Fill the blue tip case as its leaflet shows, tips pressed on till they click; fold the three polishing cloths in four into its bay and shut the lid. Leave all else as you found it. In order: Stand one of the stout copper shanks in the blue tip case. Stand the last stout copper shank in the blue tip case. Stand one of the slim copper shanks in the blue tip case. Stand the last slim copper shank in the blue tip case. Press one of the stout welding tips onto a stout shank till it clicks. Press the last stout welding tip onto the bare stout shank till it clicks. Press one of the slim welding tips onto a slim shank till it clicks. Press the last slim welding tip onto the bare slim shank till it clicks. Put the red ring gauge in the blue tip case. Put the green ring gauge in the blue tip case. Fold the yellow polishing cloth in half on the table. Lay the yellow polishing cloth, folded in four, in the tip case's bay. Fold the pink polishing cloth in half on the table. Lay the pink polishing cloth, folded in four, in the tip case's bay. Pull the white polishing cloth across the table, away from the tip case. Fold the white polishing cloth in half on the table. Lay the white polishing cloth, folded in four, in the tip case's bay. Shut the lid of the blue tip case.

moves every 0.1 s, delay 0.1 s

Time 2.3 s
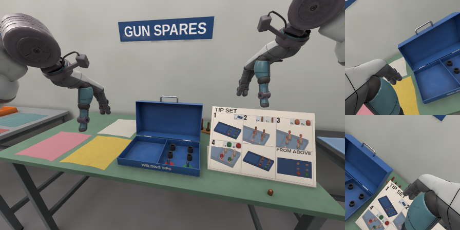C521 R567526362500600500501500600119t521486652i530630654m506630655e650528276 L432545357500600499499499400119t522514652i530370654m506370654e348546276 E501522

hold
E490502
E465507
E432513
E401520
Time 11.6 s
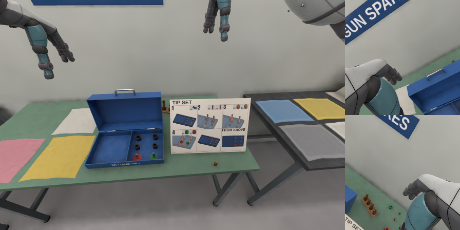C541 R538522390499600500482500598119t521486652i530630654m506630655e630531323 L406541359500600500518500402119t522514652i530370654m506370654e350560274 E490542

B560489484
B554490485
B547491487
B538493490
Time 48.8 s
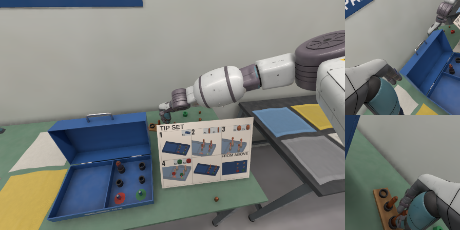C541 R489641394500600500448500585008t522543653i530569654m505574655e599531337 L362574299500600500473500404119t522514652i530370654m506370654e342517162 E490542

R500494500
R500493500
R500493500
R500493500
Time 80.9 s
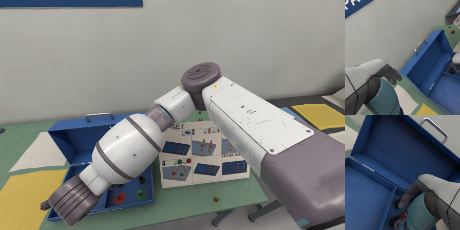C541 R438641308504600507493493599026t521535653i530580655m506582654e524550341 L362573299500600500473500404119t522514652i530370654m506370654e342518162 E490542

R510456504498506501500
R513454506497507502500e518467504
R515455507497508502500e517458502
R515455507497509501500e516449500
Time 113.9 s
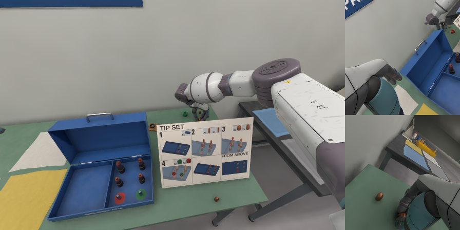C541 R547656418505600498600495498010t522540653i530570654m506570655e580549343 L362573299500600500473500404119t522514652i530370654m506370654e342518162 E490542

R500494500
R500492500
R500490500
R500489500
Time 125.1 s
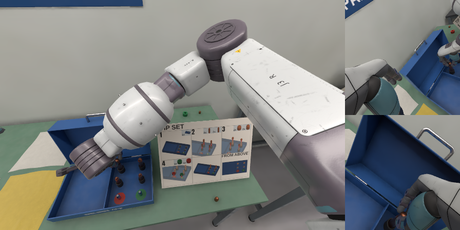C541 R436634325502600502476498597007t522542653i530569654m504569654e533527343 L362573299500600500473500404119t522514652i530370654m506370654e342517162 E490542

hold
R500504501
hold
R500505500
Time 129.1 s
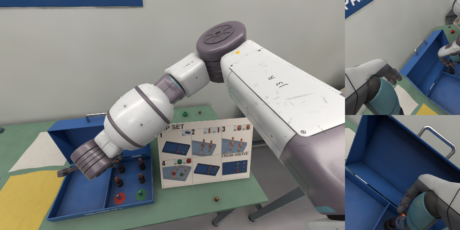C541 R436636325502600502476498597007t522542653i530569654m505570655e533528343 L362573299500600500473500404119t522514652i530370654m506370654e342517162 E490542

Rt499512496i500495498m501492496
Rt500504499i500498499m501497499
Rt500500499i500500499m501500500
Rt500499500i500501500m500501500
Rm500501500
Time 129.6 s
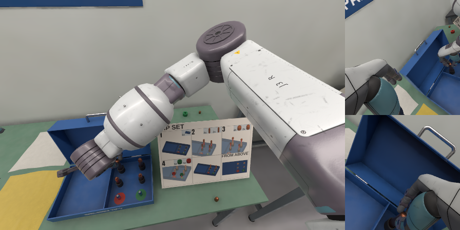C541 R436636325502600502476498597011t522539653i530570654m505571655e533528343 L362573299500600500473500404119t522514652i530370654m506370654e342517162 E490542

Ri500501500m500501500
Rt500498500i500503500m500503500
Rt500494500i500509500m500509499
Rt499490500i499513500m501512499
Rt499491500i500511500m501511499
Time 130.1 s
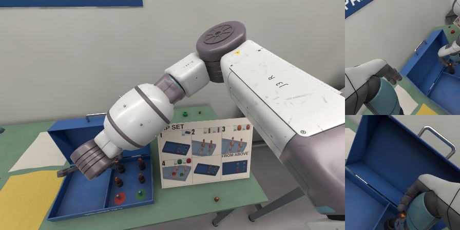C541 R436636325502600502476498597021t522535653i530576654m505577655e533528343 L362573299500600500473500404119t522514652i530370654m506370654e342517162 E490542

Rt500496500
Rm500502500
Rt500501500
hold
Rt500501500
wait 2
R500495500
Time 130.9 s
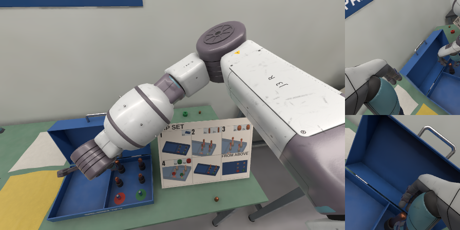C541 R436636325502600502476498597035t521530653i530585654m506586654e533528343 L362573299500600500473500404119t522514652i530370654m506370654e342517162 E490542

R500489500
R501478499
R504469498500501500500
R509462495499502501500
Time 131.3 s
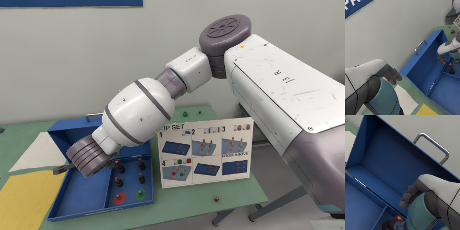C541 R437627324502600502476498597035t521530653i530585654m506586654e535522343 L362573299500600500473500404119t522514652i530370654m506370654e342517162 E490542

R514459492499504501500
R518458491499505501500
R520458492498506501500
R523461497498507500500e525471495
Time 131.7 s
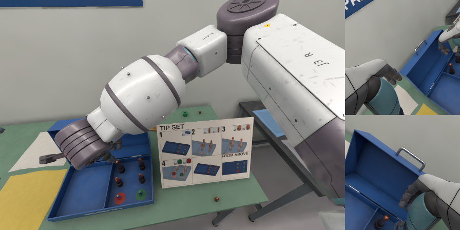C541 R443612321500600501481499598035t521530653i530585654m506586654e541514342 L362573299500600500473500404119t522514652i530370654m506370654e342517162 E490542

R527463503499509500500e526473494
R530464507500511499500
R532466510500512499500
R532467511499511499500
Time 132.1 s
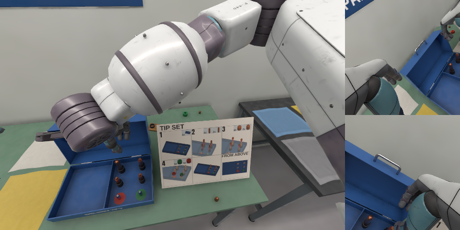C541 R454596323499600501495499600034t521530653i530585654m506586654e553503340 L362573299500600501473501404119t522514652i530370654m506370654e342517162 E490542

R533467512499511499500
R533466512500512499500
R533468513500512499500e532481488
R533475517500513499500e532485489
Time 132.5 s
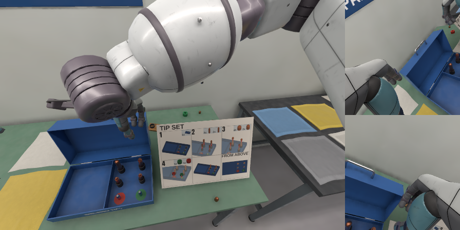C541 R470580328499600500514500599034t521530653i530585654m506586654e571494335 L362573299500600501473501404119t522514652i530370654m506370654e342517162 E490542

R534482523500514499500e531491490
R535491528499514499500e533498492
R536495531500515499500
R537497532500515499500
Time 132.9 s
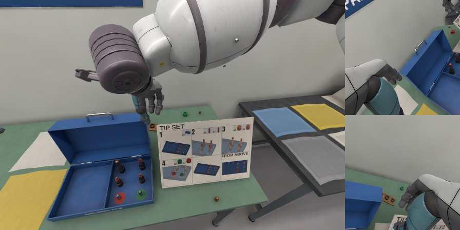C541 R484575339499600500534500594034t521530653i530585654m506586654e585492331 L362573299500600501473501404119t522514652i530370654m506370654e342517162 E490542

R536497532500515499500
R536497531500515499500
R536497531501515499500e524502492
R536497532501515500500e523502491
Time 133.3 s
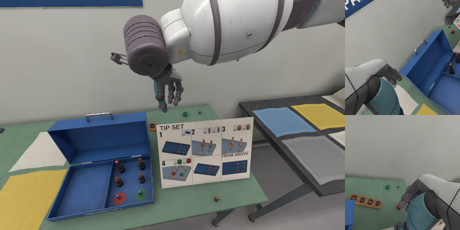C541 R498574351500600499551501586034t521530653i530585654m506586654e595494329 L362573299500600501473501404119t522514652i530370654m506370654e342517162 E490542

R535496532501515500500
R536497531500515499500
R536496531500514499500e514494490
R536497532500514499500e511487488
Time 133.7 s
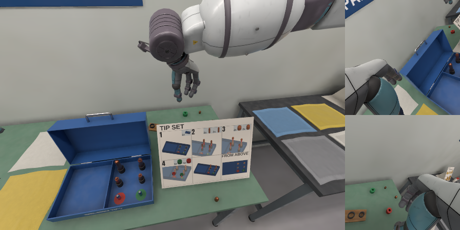C541 R513572365499600499569501573034t521530653i530585654m506586654e604496326 L362573299500600501473500404119t522514652i530370654m506370654e342517162 E490542

R535497531501515499500e510492491
R535501531501515499500e510503496
R535504531501514500500e511507497
R536509531500513500500e510508498
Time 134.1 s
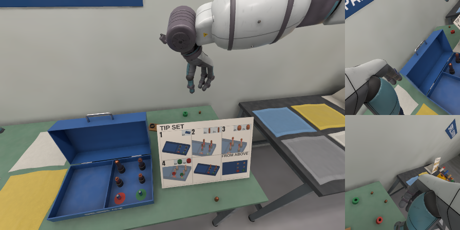C541 R528572378500600500583500556034t521530653i530585654m506586654e610494322 L362573299500600501473501404119t522514652i530370654m506370654e343517162 E490542

R535512531500512499500
R534512531501512499500
R534513530501512499500
R534513530501512500500
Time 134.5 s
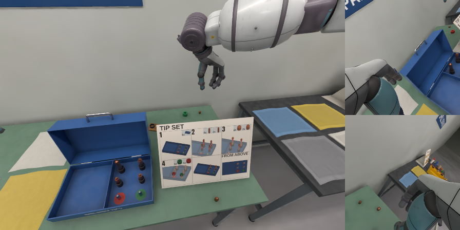C541 R545577393500600499592501538034t521530653i530585654m506586654e614500322 L362573299500600500473500404119t522514652i530370654m506370654e342517162 E490542

R534514531501512500500
R535513531501512499500
R534514530501511499500e497508505
R531515528501511499500
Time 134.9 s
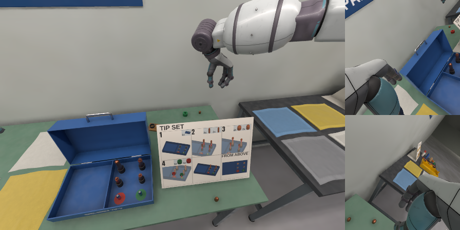C541 R558582405500600499597500523034t521530653i530585654m506586654e614504323 L362573299500600500473500404119t522514652i530370654m506370654e342517162 E490542

R526519524500511499500
R517529516500509498500
R508539509500507498500
R502546504500506497500
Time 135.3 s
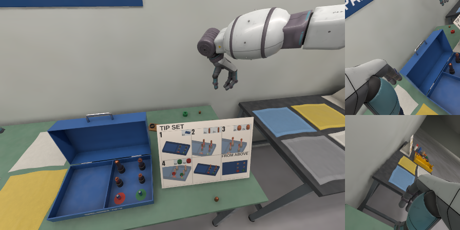C541 R567592413501600499600499509034t521530653i530585654m506586654e612509327 L362573299500600500473500404119t522514652i530370654m506370654e342517162 E490542

R500547501500506497500
R499548500500505498500
R499548499500504498500
R500548499
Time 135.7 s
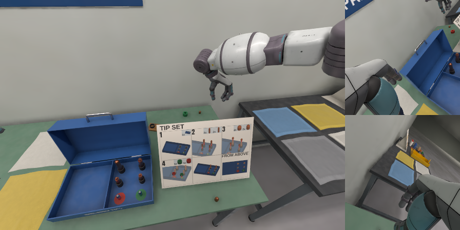C541 R568612414504600498600496500034t521530653i530585654m506586654e607519332 L362573299500600500473500404119t522514652i530370654m506370654e342517162 E490542

R500547500
R500542500
R500536500
R500526500
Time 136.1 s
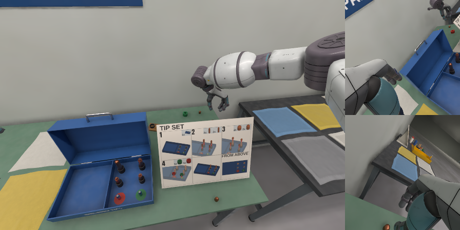C541 R568631414505600497600495499034t521530653i530585654m506586654e603530335 L362573299500600500473500404119t522514652i530370654m506370654e342517162 E490542

R500516500
R500507499
hold
hold
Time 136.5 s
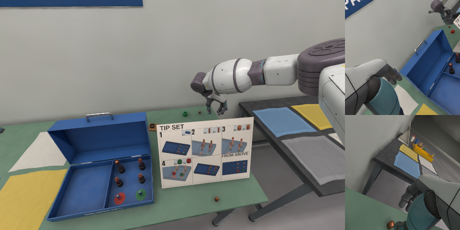C541 R568638414505600498600495499034t521530653i530585654m506586654e602534336 L362573299500600500473500404119t522514652i530370654m506370654e342517162 E490542

hold
R500502500
R500506500
R500512500
R500517500500501500500
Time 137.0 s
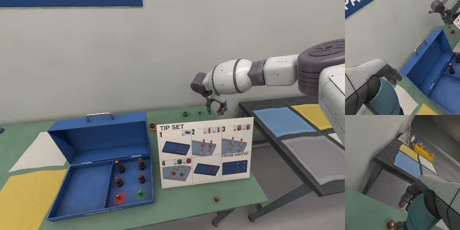C541 R568639414505600498600495499034t521530653i530585654m506586654e602535336 L362573299500600500473500404119t522514652i530370654m506370654e342517162 E490542

R501522499
R501525499
R501523500
R500520500
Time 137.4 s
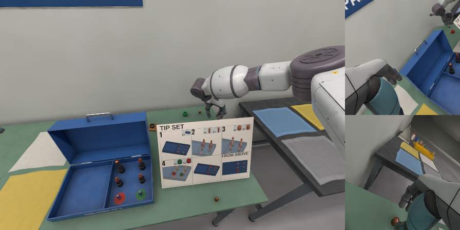C541 R568647414505600498600495498034t521530653i530585654m506586654e600540337 L362573299500600500473500404119t522514652i530370654m506370654e342517162 E490542

R500513500501500500500
R500509499
hold
R500501500
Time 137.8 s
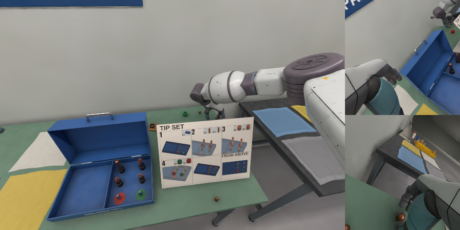C541 R568654414505600498600495498034t521530653i530585654m506586654e599544337 L362573299500600500473500404119t522514652i530370654m506370654e342517162 E490542

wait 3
R500501500
R500502500
R500502499
R500502499
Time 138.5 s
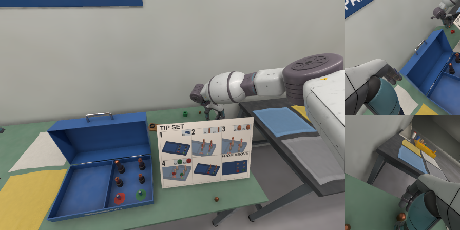C541 R568654414505600498600495498034t521530653i530585654m506586654e599544338 L362573299500600500473500404119t522514652i530370654m506370654e342517162 E490542

R500502500
R500503500
hold
R501502500
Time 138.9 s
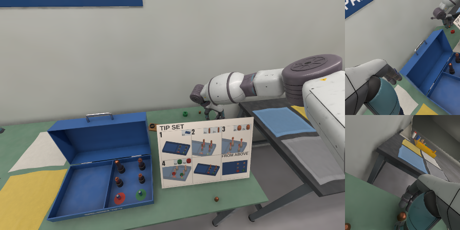C541 R568655413505600498600495498034t521530653i530585654m506586654e599545338 L362573299500600500473500404119t522514652i530370654m506370654e342517162 E490542

R501502500
R500503499
hold
R500500500
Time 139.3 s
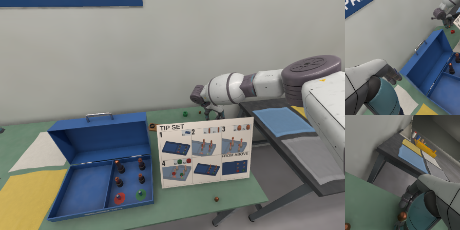C541 R568656413505600498600495498034t522531653i530585654m506586654e599545338 L362573299500600500473500404119t522514652i530370654m506370654e342517162 E490542

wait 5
Rt500501500m500499500
Rt500504500i500497500m500496500
Rm500496500
Rt500504500i500497500m500496500
Rt500504500i500497500m500496500
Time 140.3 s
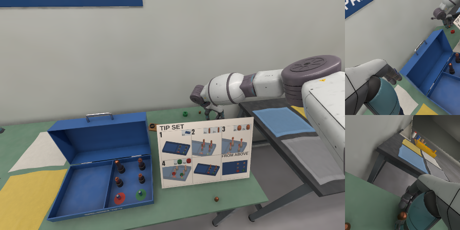C541 R568656413505600498600495498027t522535653i530582654m506581654e599545338 L362573299500600500473500404119t522514652i530370654m506370654e342517162 E490542

Ri500497500m500496500
Rt500504500i500497500m500495500
Rt500504500i500497500m500495500
Ri500497500m500495500
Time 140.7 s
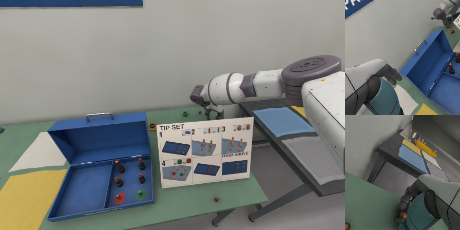C541 R568656413505600498600495498019t522538653i530579654m506577654e599545338 L362573299500600500473500404119t522514652i530370654m506370654e342517162 E490542

Rt499504500i500497500m500495500
Rt499499500i500497500m500501500
Ri500497501m500501500
Ri500497501
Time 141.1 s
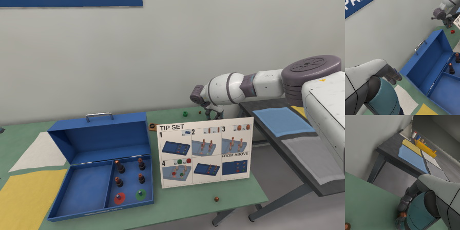C541 R568656413505600498600495498015t522540653i530576654m506574655e599545338 L362573299500600500473500404119t522514652i530370654m506370654e342517162 E490542

Ri500495500
Ri500493500
Ri500493500
Rt500503499i500498499m500499499
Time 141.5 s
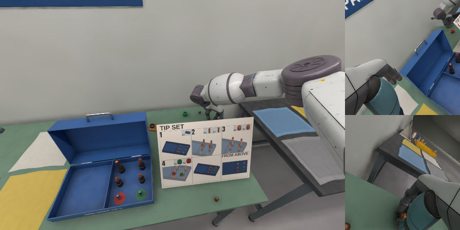C541 R568656413505600498600495498013t521539653i530570655m506575655e599545338 L362573299500600500473500404119t522514652i530370654m506370654e342517162 E490542

Rt501507499i499498498m500498499
Rt501507498
Rt501507498i500497498m500497499
Rt500507498i500496498
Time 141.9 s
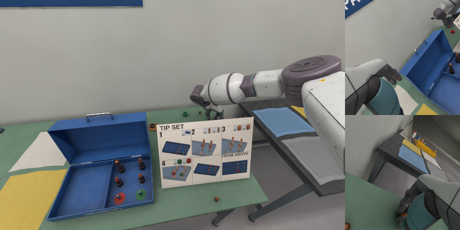C541 R568656413505600498600495498010t522542653i529569654m506575654e599545338 L362573299500600500473500404119t522514652i530370654m506370654e342517162 E490542

Rt500507498i500495498m501496498
Rt500507498
Rt500508498
R500495500m500496499
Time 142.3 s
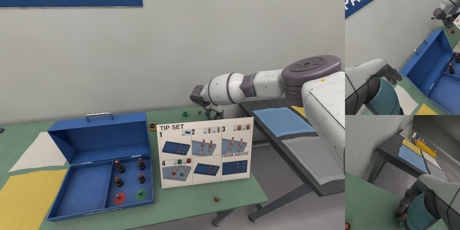C541 R568656413505600498600495498009t522542652i530567653m506574654e599545338 L362573299500600500473500404119t522514652i530370654m506370654e342517162 E490542

R500490500m500495499
R500479500t500509497
R500470500
R499460501t500510497i500495498m500494497
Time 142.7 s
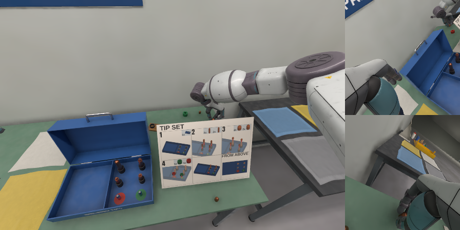C541 R568648413505600499600495498008t522542652i530567653m506575655e601540337 L362573299500600500473500404119t522514652i530370654m506370654e342517161 E490542

R499456500
R500453500t500511497
R500453500i499496499
R500453499499499500500m501493497e507473494
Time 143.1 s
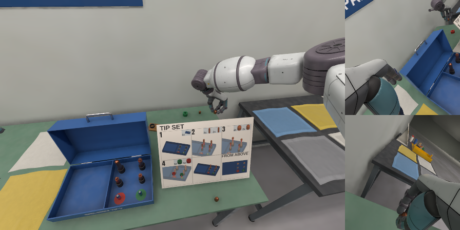C541 R568631413505600499600495498007t522543652i530566653m505574654e604533335 L362573299500600500473500404119t522514652i530370654m506370654e342517162 E490542

R500453499499498501500
R499453498500497501500
R498454497500497501500
R498454497500496502500
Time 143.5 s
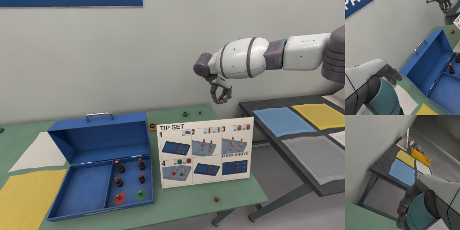C541 R568611413504600499600496502007t522543652i529566653m505574654e609522332 L362573299500600500473500404119t522514652i530370654m506370654e342517162 E490542

R499454498500496502500
R498454497500496502500
R496456496500496501500e506479490
R490463490500494501500e506479490
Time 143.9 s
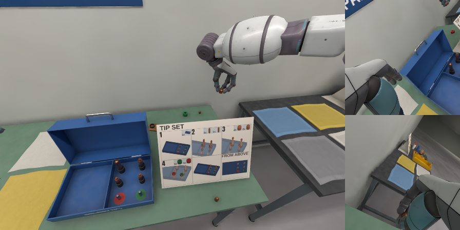C541 R566589411501600500600499509007t522543652i529566653m505574654e614511326 L362573298500600500473500404119t522514652i530370654m506370654e342517161 E490542

R482472483500491501500
R474479476500488500500
R470487471499486500500
R467489470499485500500
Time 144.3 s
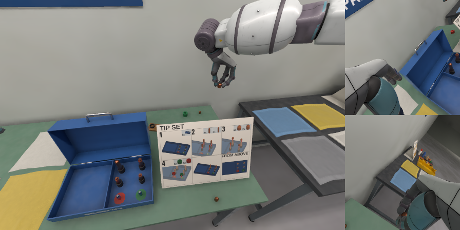C541 R558581403500600500597499522007t522543652i529566653m505574654e616506323 L362573299500600500473500404119t522514652i530370654m506370654e342517162 E490542

R467489469499485500500
R467489469499485500500e500487495
R467488469500486501500t499511497i500497500m501492497
R466488469499486501500
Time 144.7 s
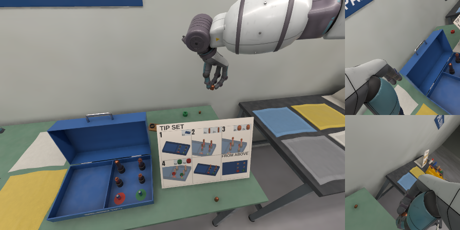C541 R544576390501600500590499543007t522543652i529566653m505574654e617502321 L362573299500600500473500404119t522514652i530370654m506370654e342517162 E490542

R466490469499485501500
R466491469499485501500t499512496i500496498m501490496
R467494469499485500500e494490500
R466497469499485500500e490490502
